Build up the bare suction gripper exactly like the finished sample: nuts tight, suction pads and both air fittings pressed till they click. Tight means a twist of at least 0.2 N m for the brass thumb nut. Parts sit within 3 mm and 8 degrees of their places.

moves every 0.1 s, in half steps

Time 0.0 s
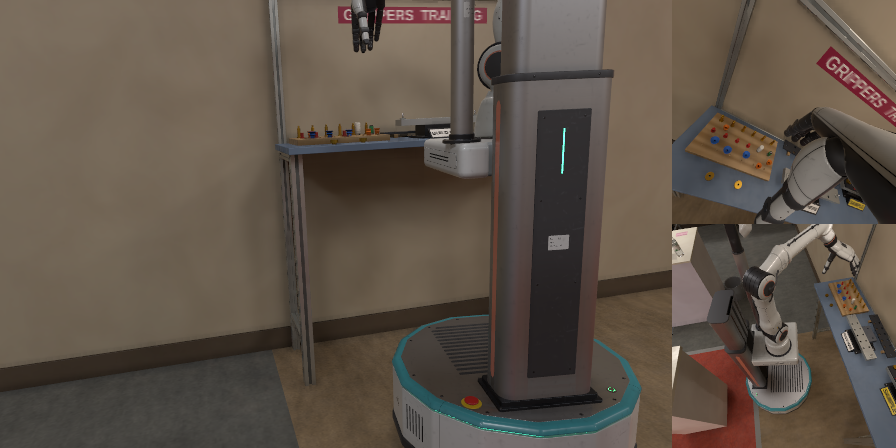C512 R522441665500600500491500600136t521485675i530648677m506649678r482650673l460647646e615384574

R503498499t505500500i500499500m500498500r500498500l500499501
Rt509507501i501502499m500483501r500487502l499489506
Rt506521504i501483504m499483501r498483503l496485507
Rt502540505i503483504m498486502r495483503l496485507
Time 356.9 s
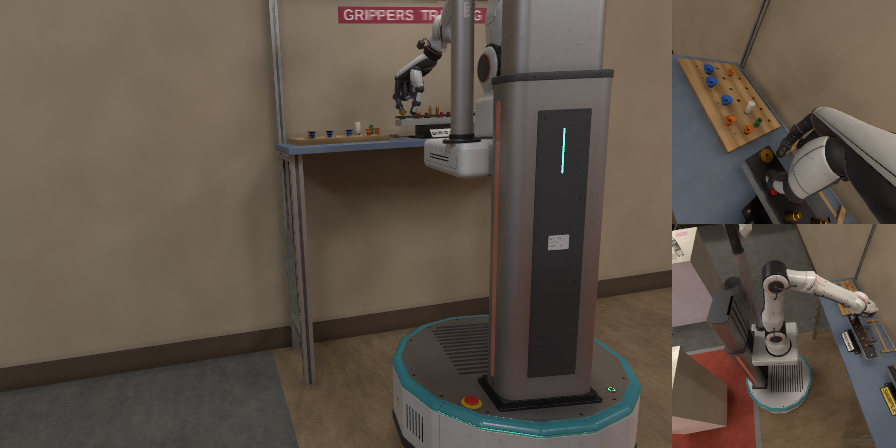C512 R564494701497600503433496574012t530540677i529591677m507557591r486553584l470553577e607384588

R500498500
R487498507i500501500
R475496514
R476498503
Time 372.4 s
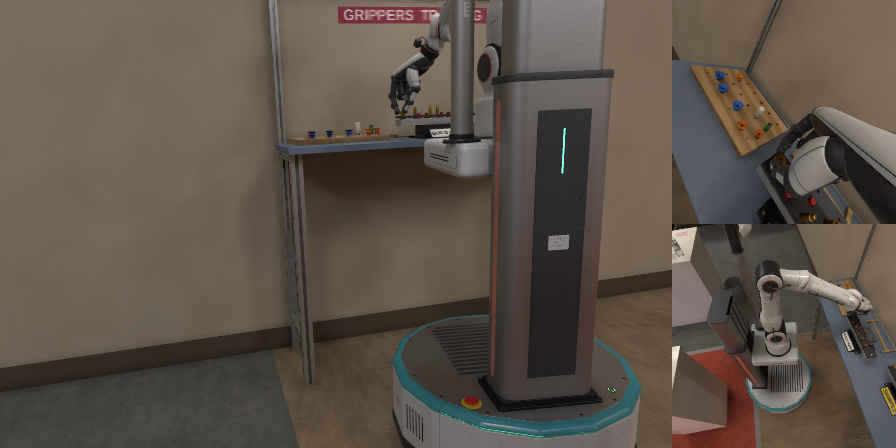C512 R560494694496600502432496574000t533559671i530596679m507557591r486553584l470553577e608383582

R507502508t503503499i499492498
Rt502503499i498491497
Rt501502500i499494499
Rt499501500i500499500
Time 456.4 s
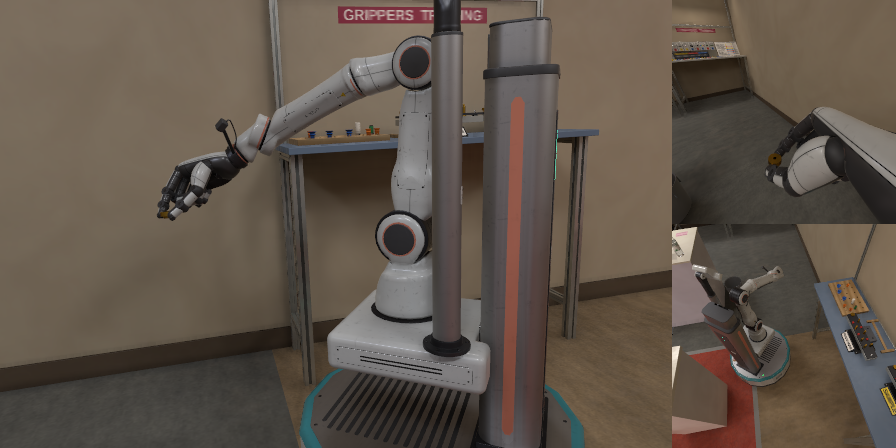C512 R397549538457578454419489558004t535548677i531589681m508557591r486554584l470554577e543475510

R500446500e504458497
R500450500e503460499
R500456500e500460500
R502458501e500460500
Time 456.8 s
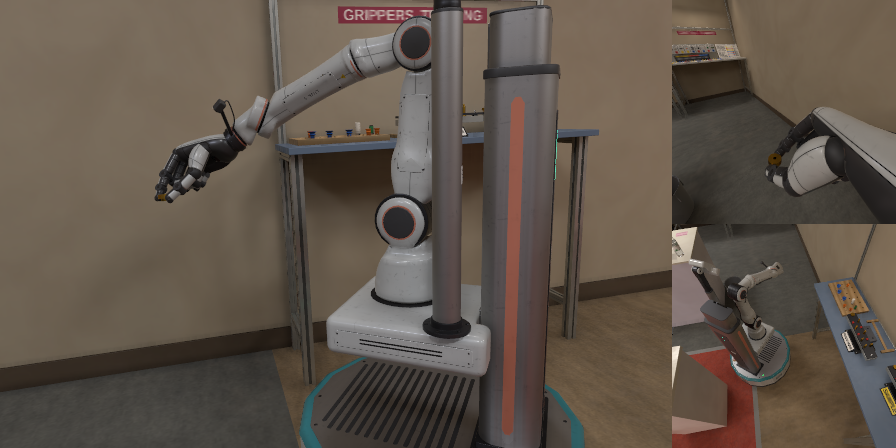C512 R397539538457578454419489558004t535548677i531589681m508557591r486554584l470554577e543466510

R502456501e501460498
R502460501e500460500
R500460500e500460500
R500460500e500460500
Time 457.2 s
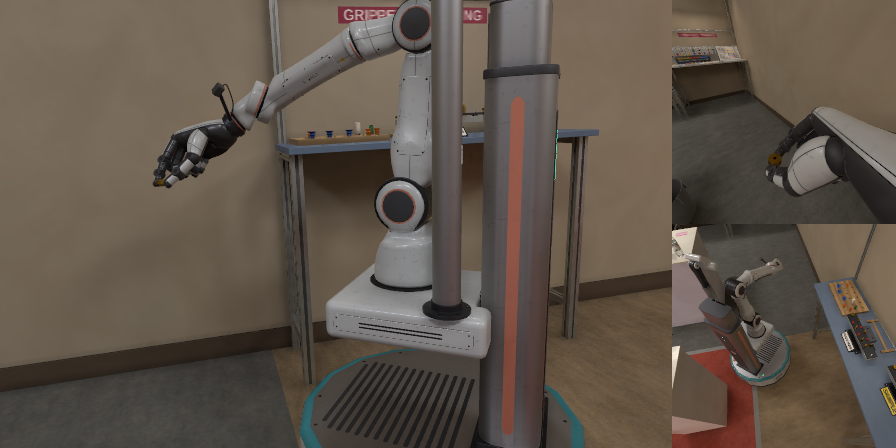C512 R397530538457578454419489558004t535548677i531589681m508557591r486554584l470554577e543457510

R500458500e500460500
R503458499e500460500
R503460499e500458500
R502458501e500458500
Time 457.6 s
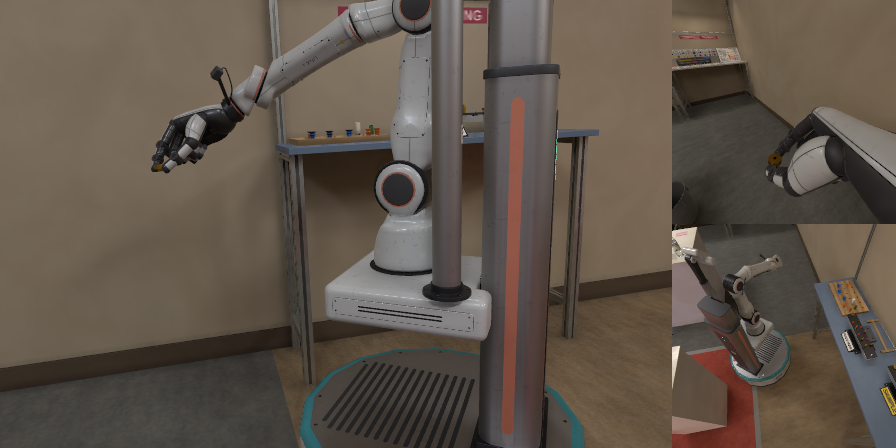C512 R398521538457578454419489558004t535548677i531589681m508557591r486554584l470554577e543448510

R500456500e500458500
R502458501e500458500
R502456501e500458500
R502456501e500458500
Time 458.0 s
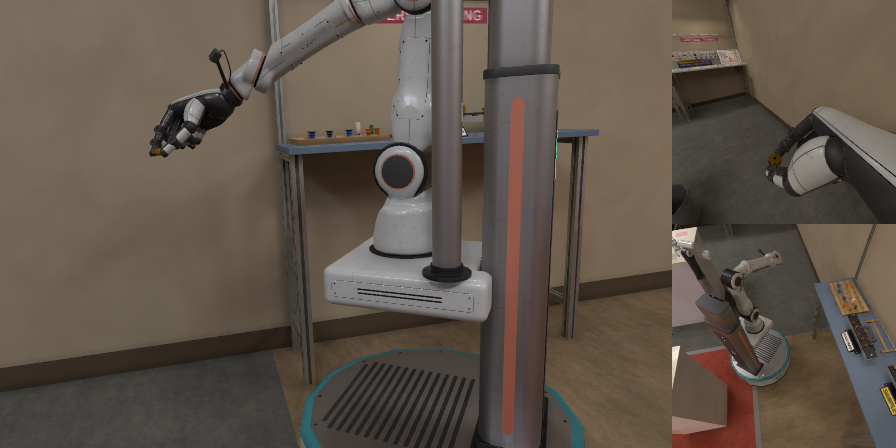C512 R398512538457578454419489558004t535548677i531589681m508557591r486554584l470554577e543439510

R500456500e500458500
R500460500e499458502
R500456500e500458500
R502456501e500458500
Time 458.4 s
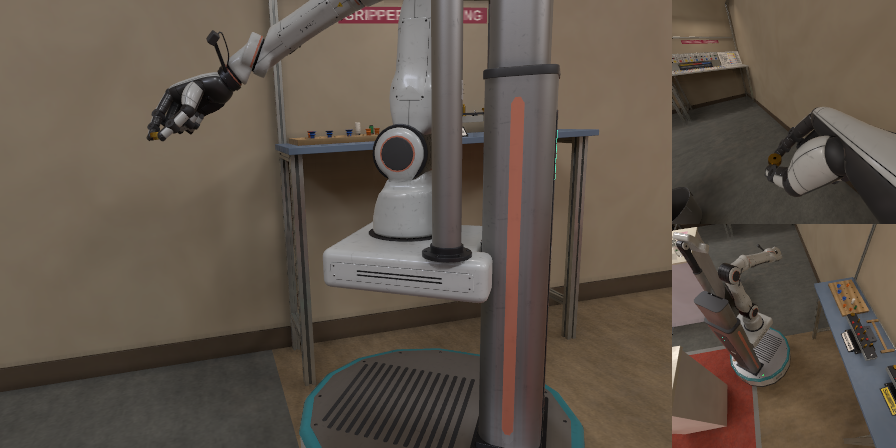C512 R397503538457578455419489558004t535548677i531589681m508557591r486554584l470554577e543430510

R502454501e500458500
R502456501e500456500
R502456501e500458500
R502458501e500458500
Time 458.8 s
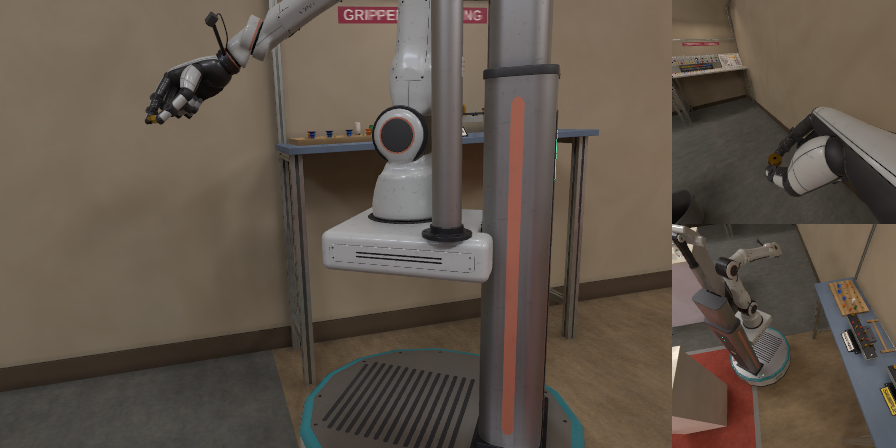C512 R397493538457578454419489558004t535548677i531589681m508557591r486554584l470554577e543421510

R502458501e500458500
R500458500e500458500
R500456500e500458500
R502456501e500458500
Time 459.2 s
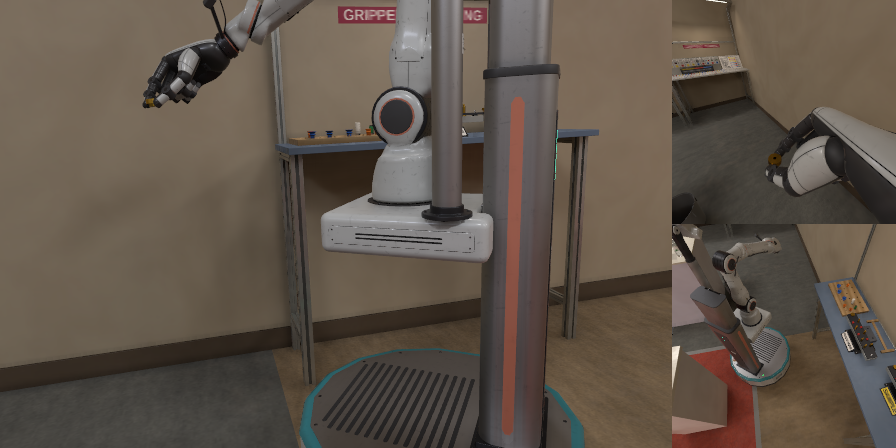C512 R397484538457578455419489558004t535548677i531589681m508557591r486554584l470554577e543411510

R502458501e500458500
R502456501e500458500
R502456501e500460500
R502458501e500460500
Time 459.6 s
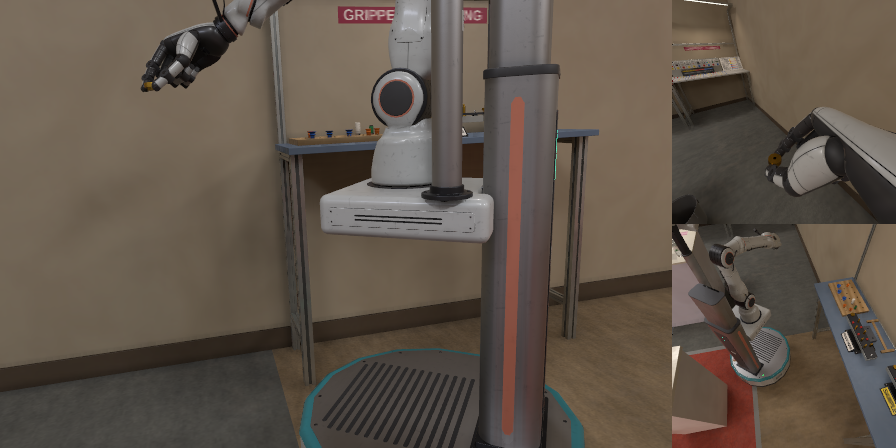C512 R397475538457578454419489558004t535548677i531589681m508557591r486554584l470554577e543403510

R500458500e500458500
R501458498e500458500
R503458499e500458500
R502460501e500458500
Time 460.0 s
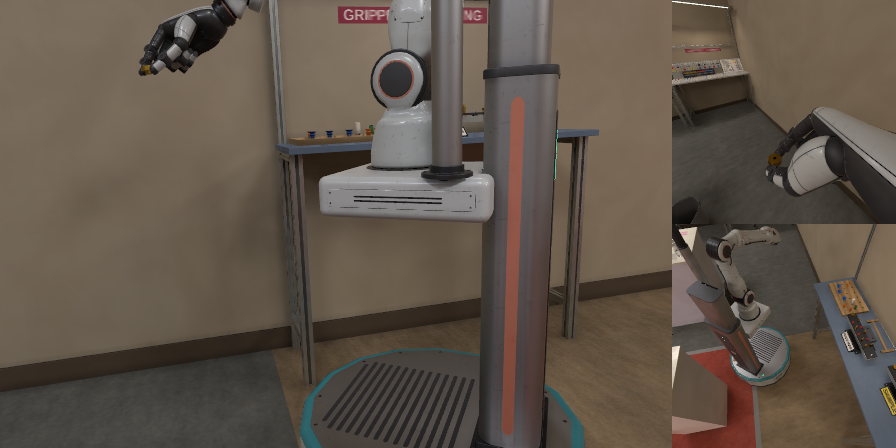C512 R397467538457578454419489558004t535548677i531589681m508557591r486554584l470554577e543394510

R502462501e497458501
R502470501e496458503
R502474501e497468501
R502482501e499480502
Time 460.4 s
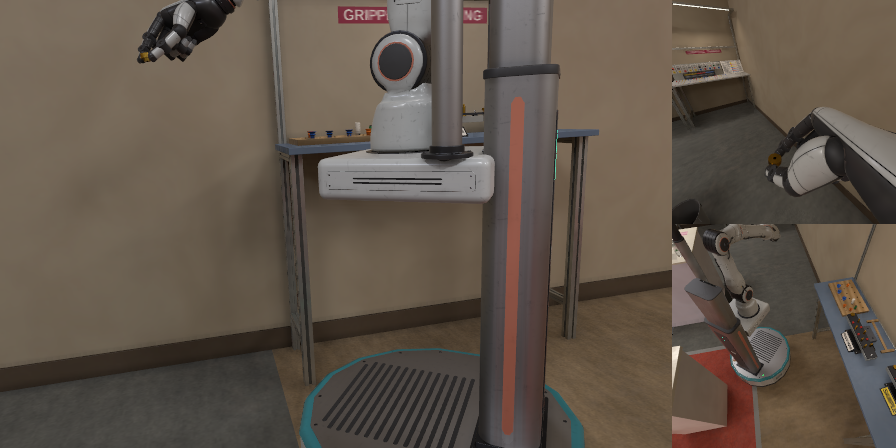C512 R397461538457578455419489558004t535548677i531589681m508557591r486554584l470554577e543385510

R502490501e500492500
R500494500
hold
hold
hold
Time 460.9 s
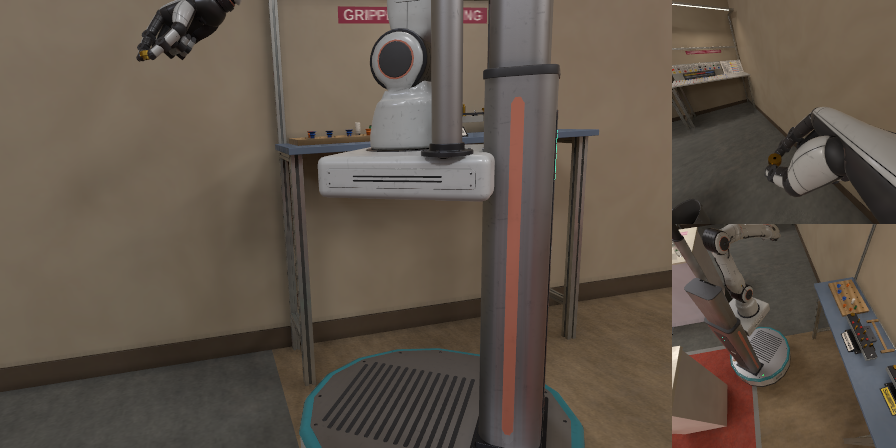C512 R397460538457578454419489558004t535548677i531589681m508557591r486554584l470554577e543384510

B500498497
B501495490
R504498502 B501490481
B502484472
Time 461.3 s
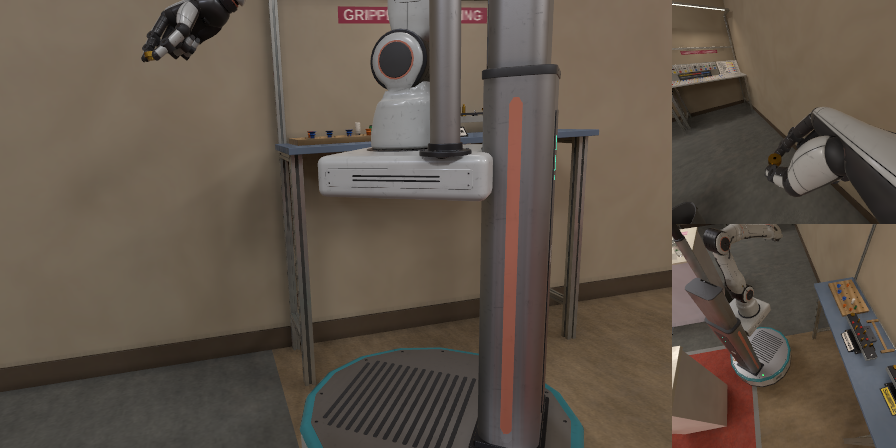C512 R399460544456578456421489560004t535548677i531589681m508557591r486554584l470554577e544384512

B502479463
B502475455
B502471448
B502466440
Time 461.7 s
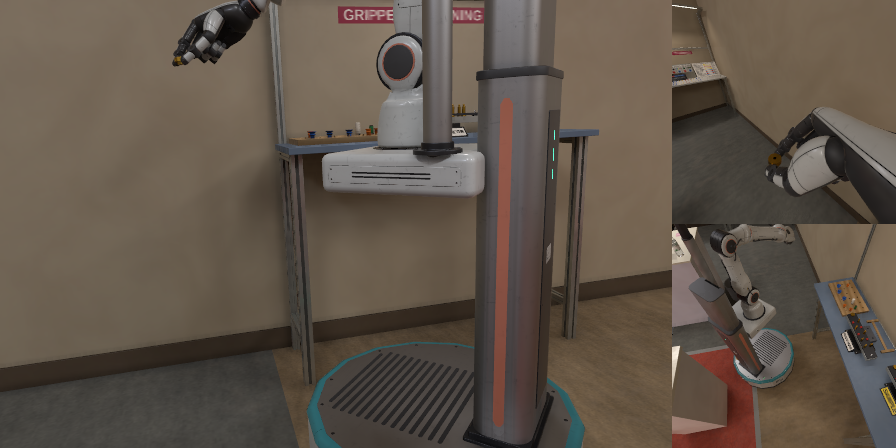C512 R409460573450578462430489570004t535548677i531589681m508557591r486554584l470554577e548384522

B503463434
B503462430
B502459424
B502457422
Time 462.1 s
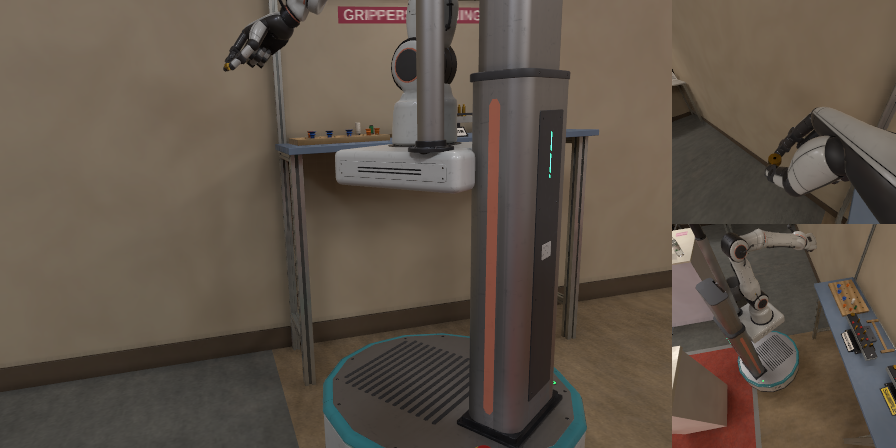C512 R432460617444578473446490583004t535548677i531589681m508557591r486554584l470554577e558384538

B502454418
B503455418
B502455418
B502455419
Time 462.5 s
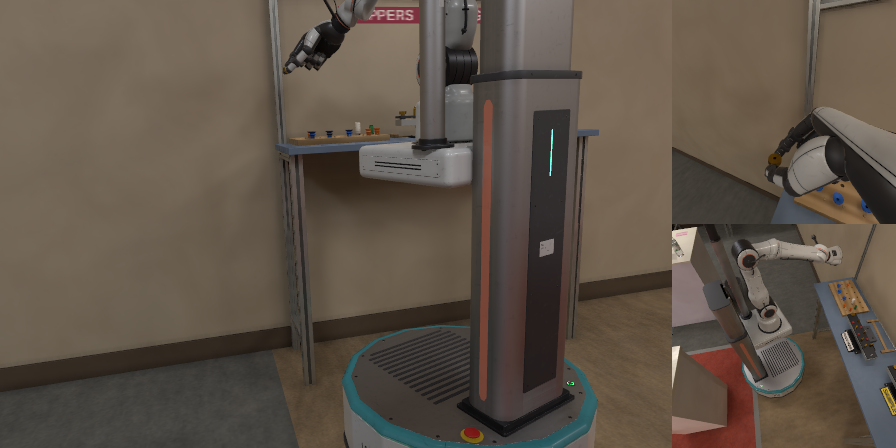C512 R470460660439578487467490594004t535548677i531589681m508557591r486554584l470554577e573384552

B502456420
B503458423
B503461429
B502463433
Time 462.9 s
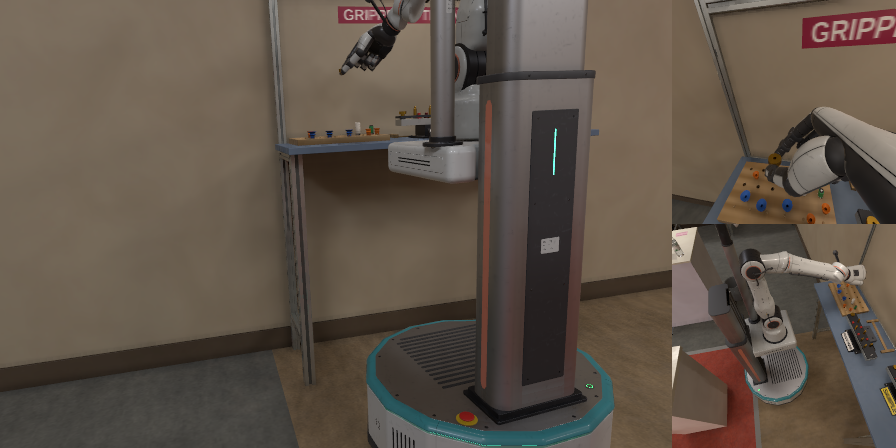C512 R515460690437578502490490599004t535548677i531589681m508557591r486554584l470554577e590384562

B502466438
B502470445
B502474453
B502478461
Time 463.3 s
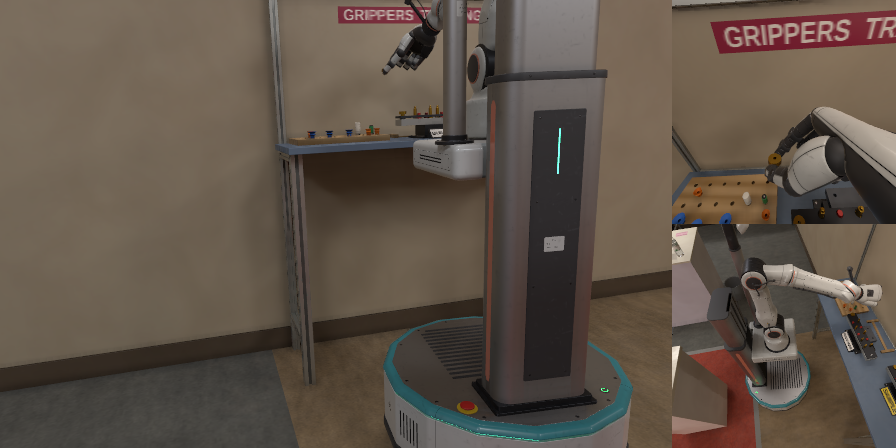C512 R552460705438578512507490599004t535548677i531589681m508557591r486554584l470554577e604384567

B502483470
B501489479
B501494487
hold
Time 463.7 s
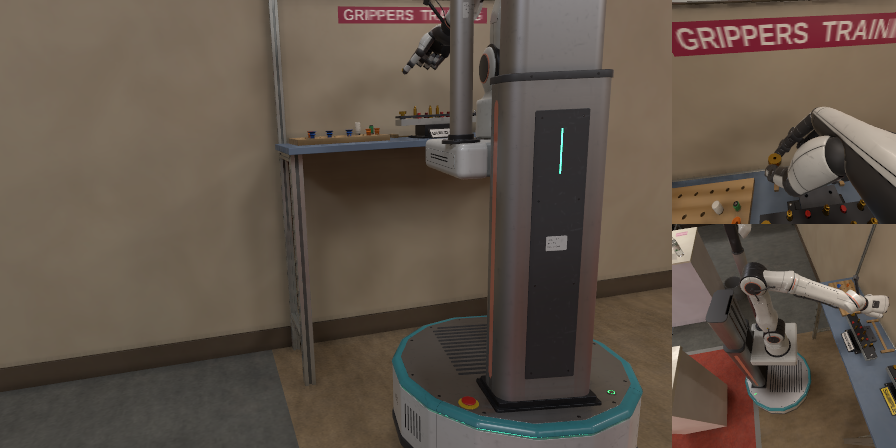C512 R567460710439578517514490598004t535548677i531589681m508557591r486554584l470554577e609384568

hold
hold
hold
R520502497
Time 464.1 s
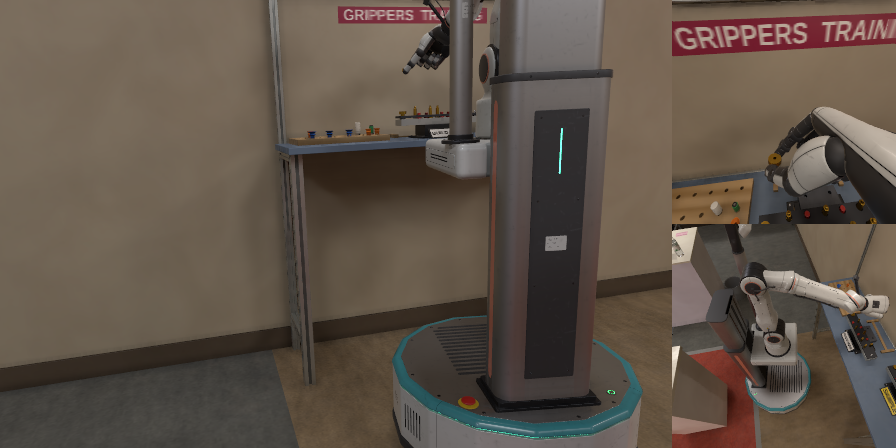C512 R567460710440578517514489598004t535548677i531589681m508557591r486554584l470554577e609384568

R539504496
R562508494
R581512493
R591514492500498500500
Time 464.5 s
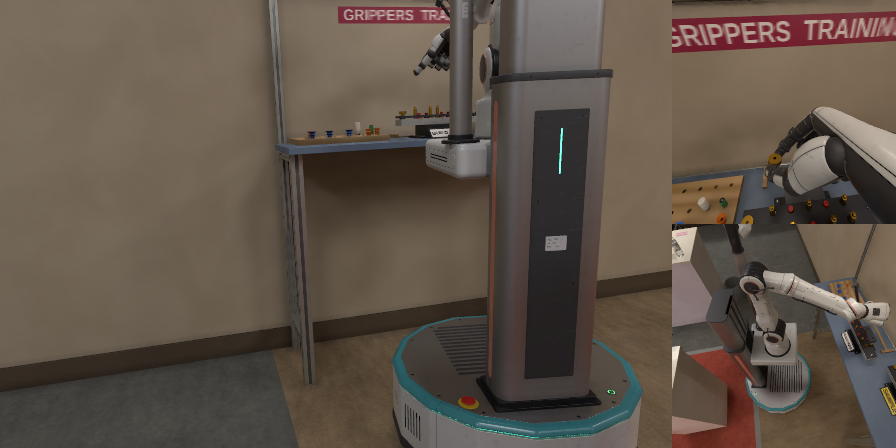C512 R580462709440578517514489598004t535548677i531589681m508557591r486554584l470554577e608384568

R593512491
R595514492
R595514492
R595516492498498499500
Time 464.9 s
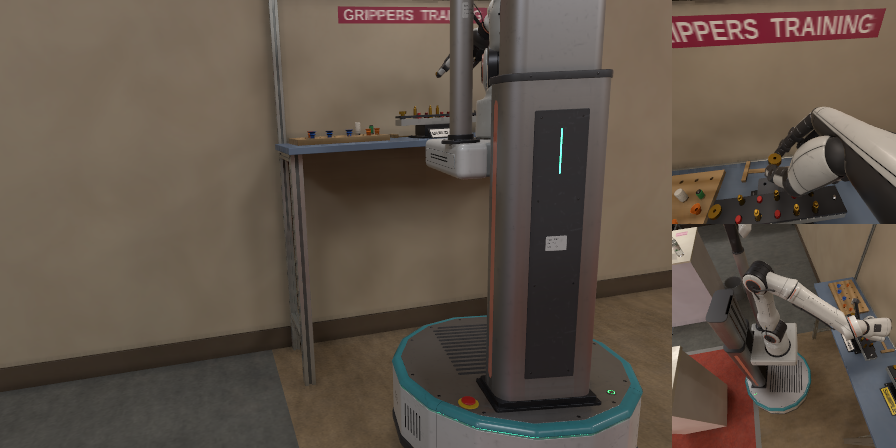C512 R600465708439578517513489598004t535548677i531589681m508557591r486554584l470554577e608384573

R595516492
R595522492500498500500
R592526493
R588532492
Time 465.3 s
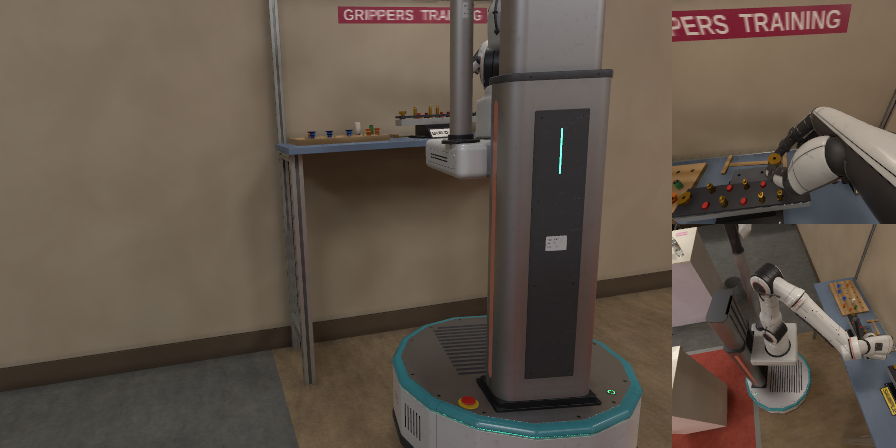C512 R620470706439578516512488599004t535548677i531589681m508557591r486554584l470554577e612384582

R585538493498498499500
R579548492
R574556494
R566566495
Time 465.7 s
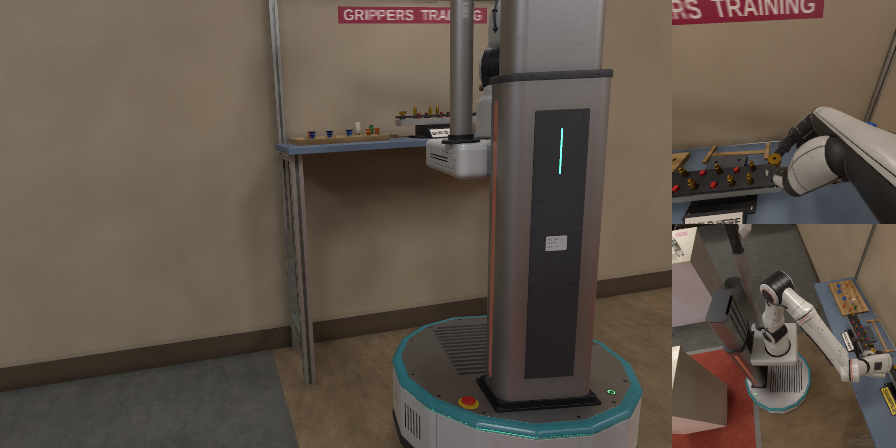C512 R638480705439578515511489599004t535548676i531589681m508557591r486554584l470554577e621386592

R556574496
R543582496
R531586496
R520590497
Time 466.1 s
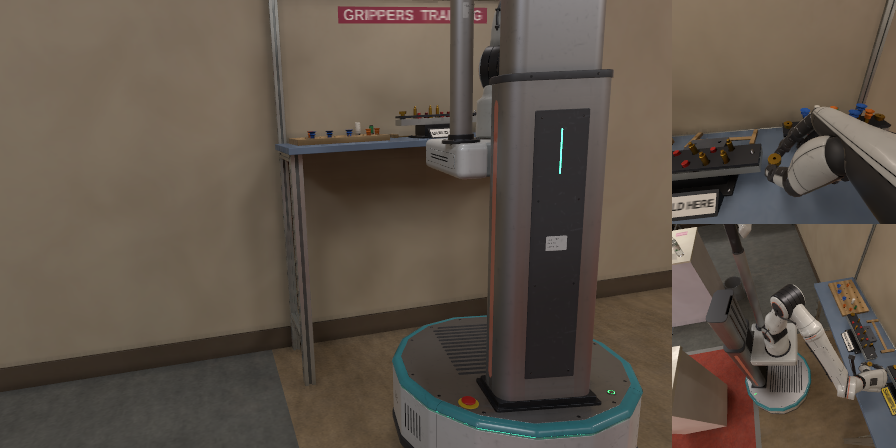C512 R648497705439577515511489599004t535548676i531589681m508557591r486554584l470554577e633391602

R513586498
R507566499
R505544498
R501520498
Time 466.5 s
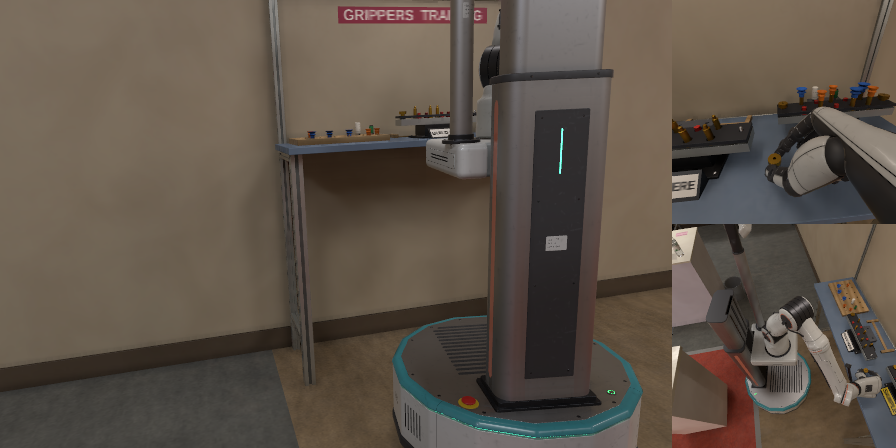C512 R651512705439577515511489599004t535548676i531589681m508557591r486554584l470554577e640396609

hold
hold
hold
hold
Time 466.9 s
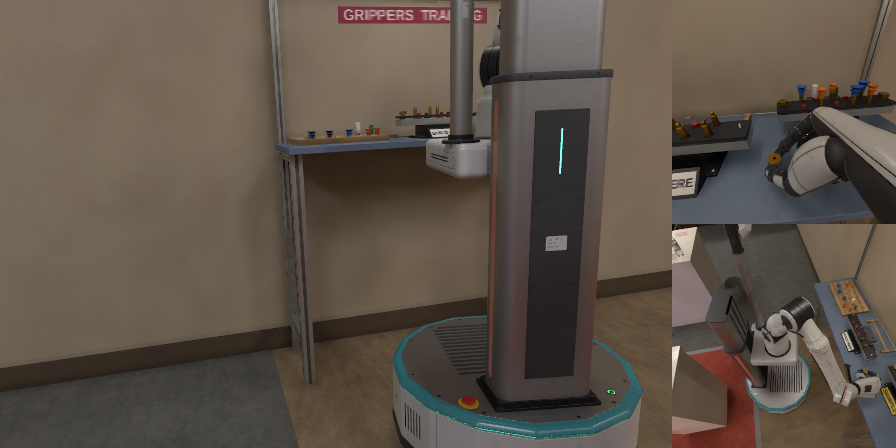C512 R650513705439578515511489599004t535548676i531589681m508557591r486554584l470554577e640396610

R501502498
R501508498
R500510500
R498508499
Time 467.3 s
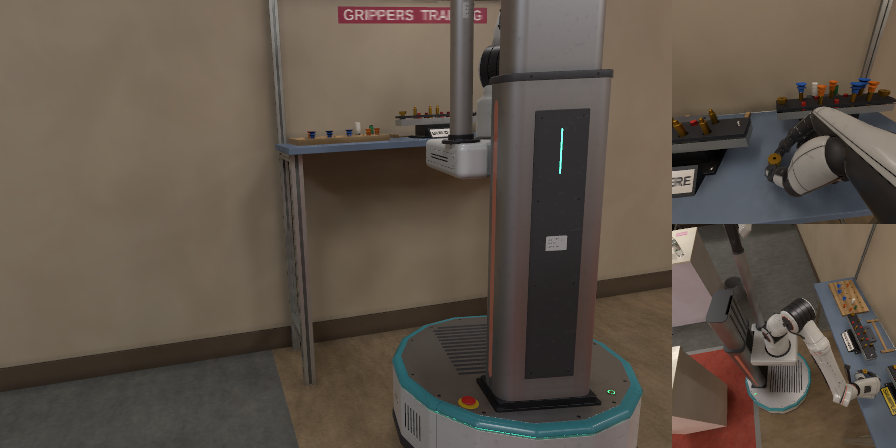C512 R651515705439578515511489599004t535548676i531589681m508557591r486554584l470554577e641397610

R498506499
R499504497
R499504497
hold
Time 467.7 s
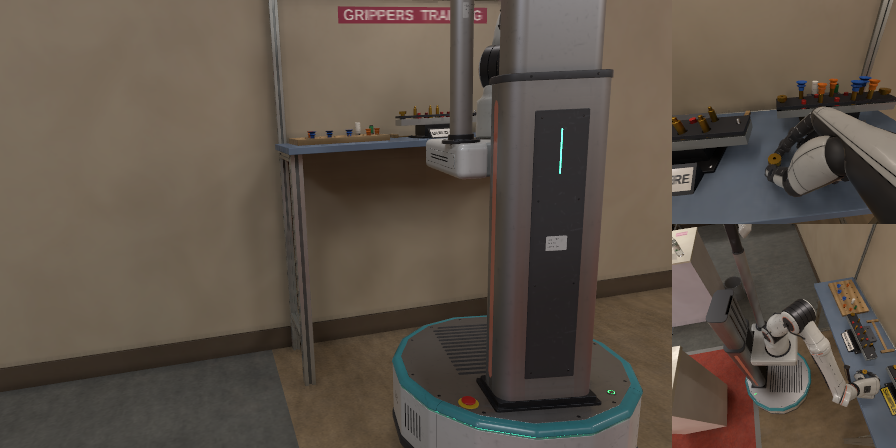C512 R651516705439578515511489599004t535548676i531589681m508557591r486554584l470554577e642397611

R498502499
R498502499
R498502499
R498498499
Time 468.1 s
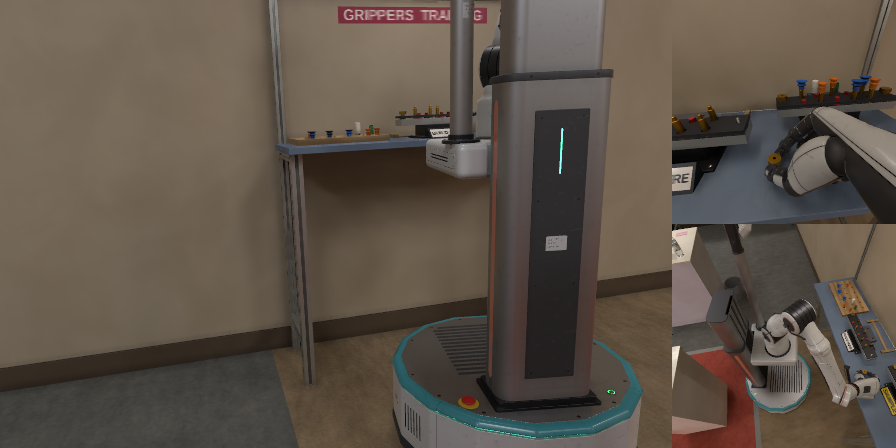C512 R651517705439578515511489599004t535548676i531589681m508557591r486554584l470554577e642397611

R501498498
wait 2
R498498499
hold
Rt500492500i499504500
Rt499486500i496508500
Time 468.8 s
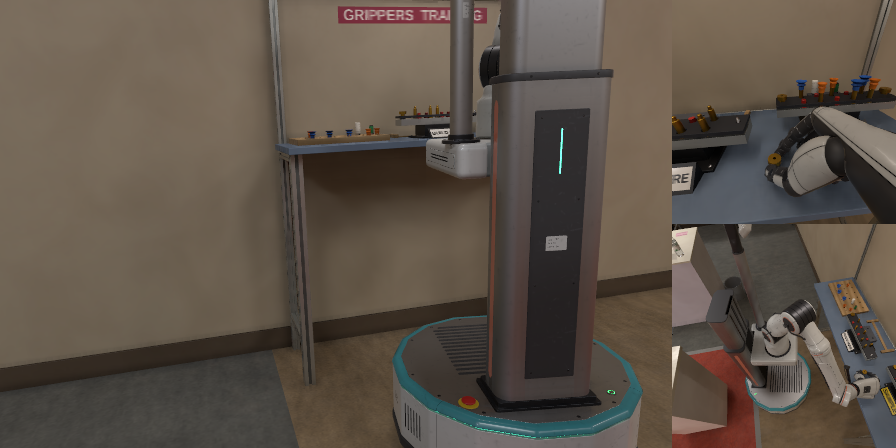C512 R651517705439578515511489599005t535547676i531589681m508557591r486554584l470554577e642397611

Rt499483499
Rt498482499i498508500
Rt498488499i501506499
Rt498499501i503507499
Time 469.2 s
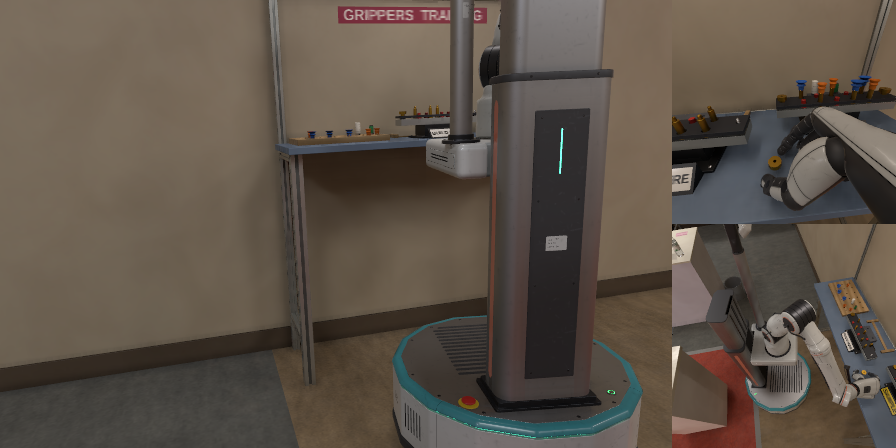C512 R651516705439578515511489599028t535528675i528599681m508557591r486554584l470554577e642397611

Rt498504502i502500499
Rt497504501i501494498
Rt495503501i500491498
Rt494502500
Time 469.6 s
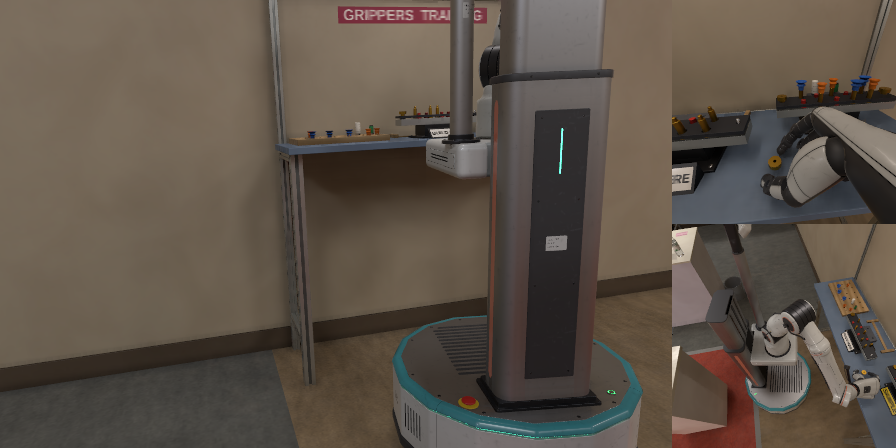C512 R651516705439578515511490599024t535531676i530596679m508557591r486554584l470554577e642397611

Rt493502500
Rt493502500
Rt492502500
Rt488500500i500502500
Rt486505500
Rt484510500
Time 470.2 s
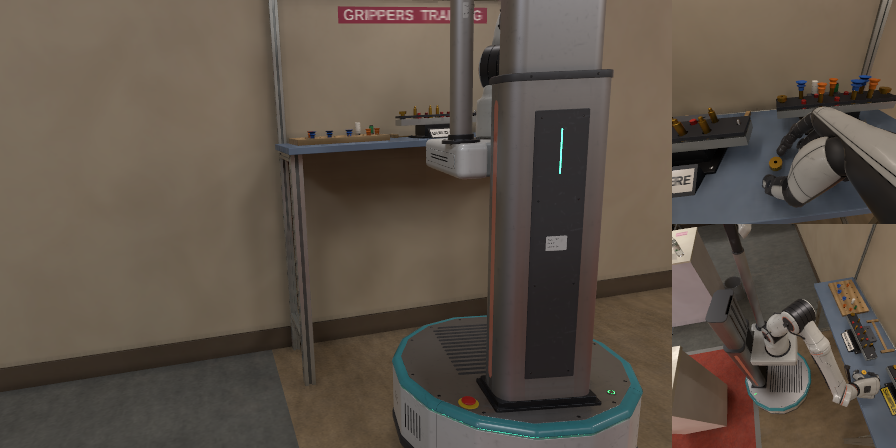C512 R650516705438577515511490599023t531532677i530595678m508557591r486554584l470554577e642397611

Rt485515500
Rt489517499
Rt493514498
Rt498507498
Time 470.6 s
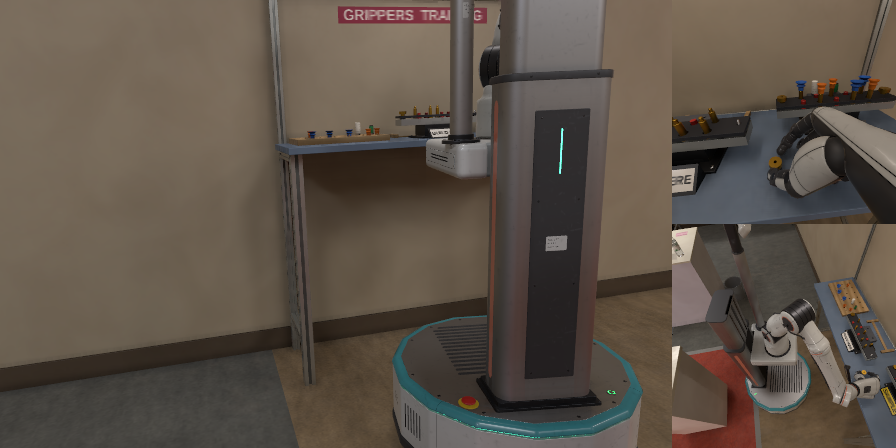C512 R651516705438577515511490599008t529547677i530595678m508557591r486554584l470554577e642397611

Rt502496498
Rt502486499
Rt501483499
Rt501476501
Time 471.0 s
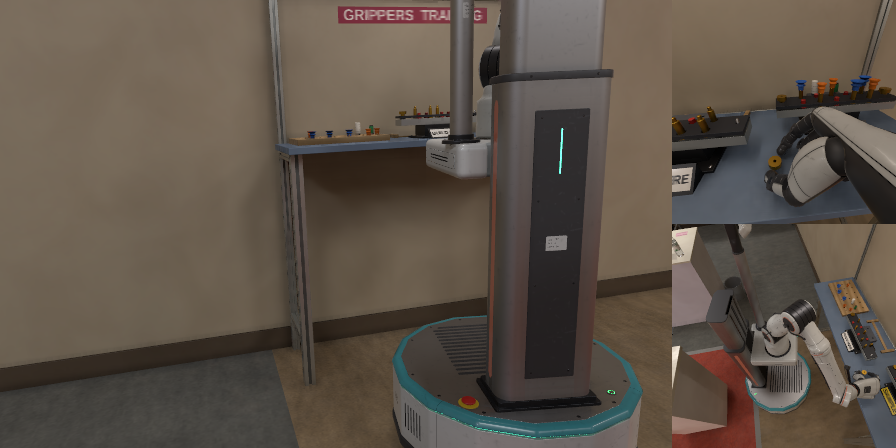C512 R651516705439578515511490599019t532536675i530595678m508557591r486554584l470554577e642397611

Rt501476502
Rt502486503
hold
R498500499t497498502
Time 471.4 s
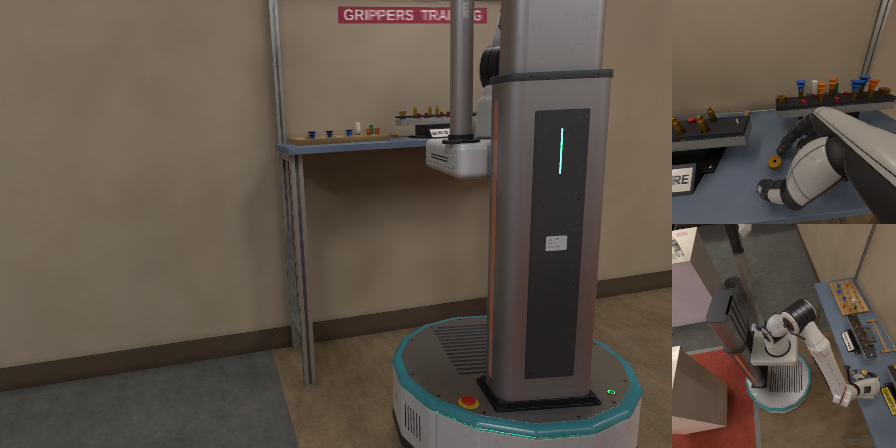C512 R651516705439578515511490599034t536521677i530595678m508557591r486554584l470554577e642397611

R497496501t494498501
R497490501t492499500
R500484500t490497500
R500476500500500496500t491495500
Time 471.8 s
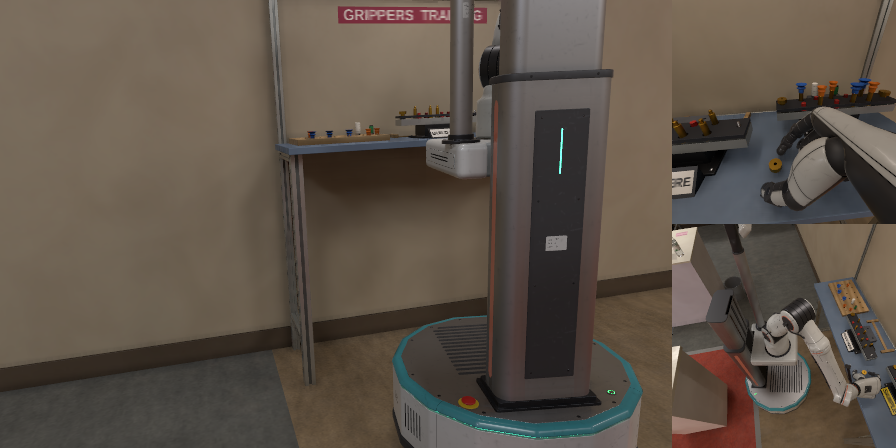C512 R651514705439578515511490599036t527519678i530595678m508557591r486554584l470554577e641397610

R497470501498500490500t492495501
R493476501495500479500t494497500
R491486500493500471500t495499500
R489490499491502466500
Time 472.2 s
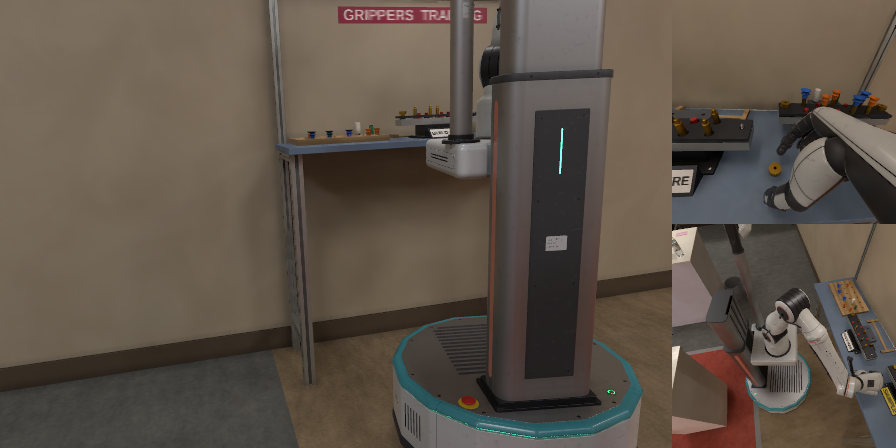C512 R650511705453587512510492599040t519515678i530595678m508557591r486554584l470554577e634392605

R489492499492502464500
R489492499491502466500
R488494501489502465500
R490494502490500463500
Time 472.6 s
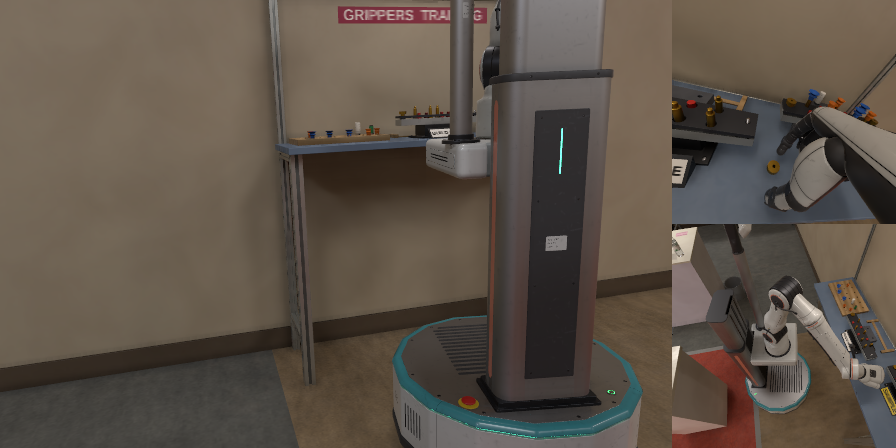C512 R649510705477597506510496599040t519515678i530595678m508557591r486554584l470554577e623388599

R489494499492500464500
R491494500493500467500
R490496502494502474500
R495498502495500484500
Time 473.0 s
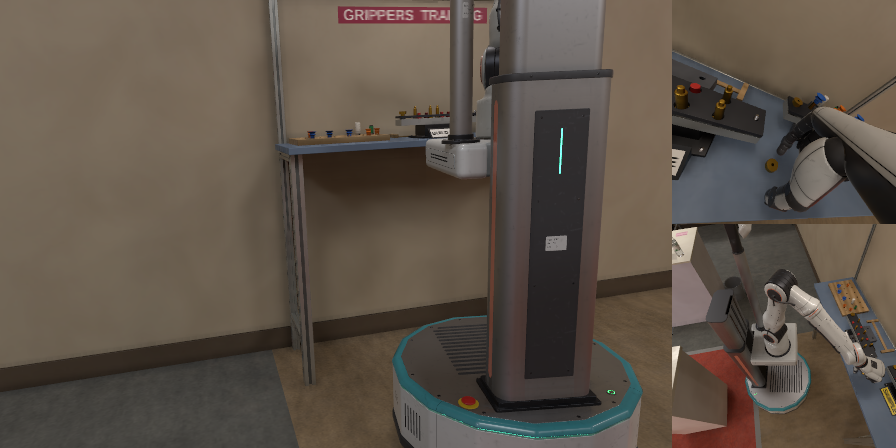C512 R649509705499600502510498599040t519515678i530595678m508557591r486554584l470554577e617386594

R497498501499500493500
R500498500
hold
R501498498t500486497
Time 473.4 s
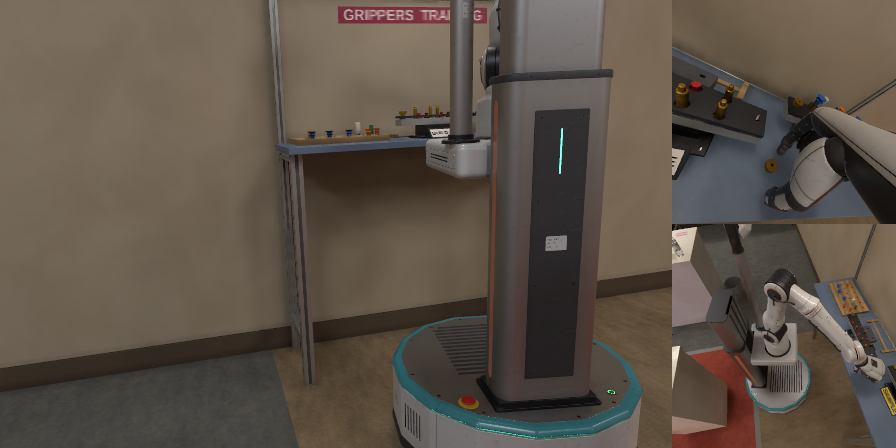C512 R649509706500600502510498599040t519514678i530595678m508557591r486554584l470554577e617386594

Rt509515500
Rt511522500
Rt510526500
Rt505513499
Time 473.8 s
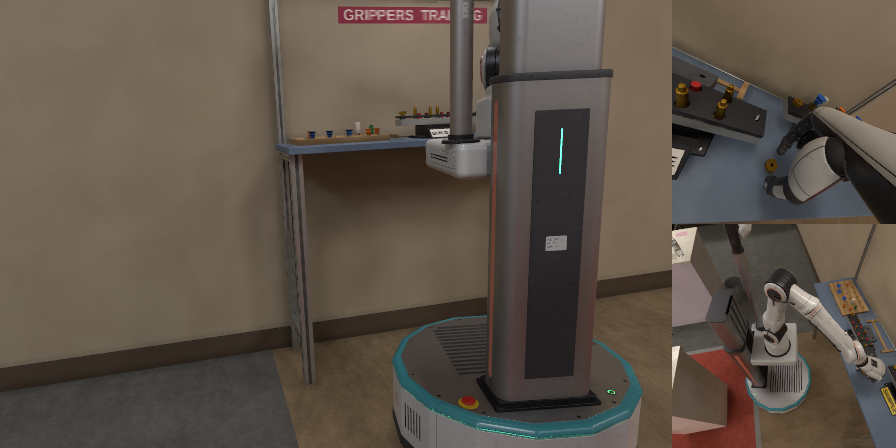C512 R649509706500600502510498599021t529533678i530595678m508557591r486554584l470554577e617386594

Rt502505499
hold
hold
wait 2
R500510500
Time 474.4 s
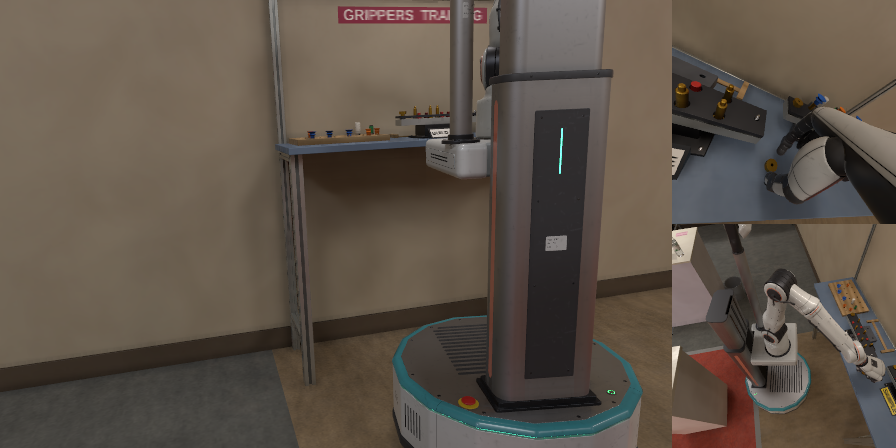C512 R649509705500600502510498599018t531537677i530595678m508557591r486554584l470554577e617386594

R502520501
R500526500
R500522500
R501512498
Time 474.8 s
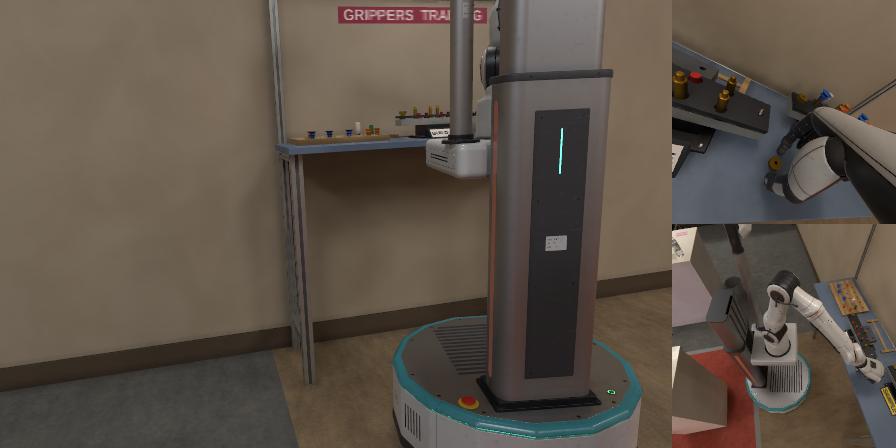C512 R649514706500600502510498599018t531537677i530595678m508557591r486554584l470554577e618386597

R501504498
hold
hold
Rt503501500i501493500
Rt503516500
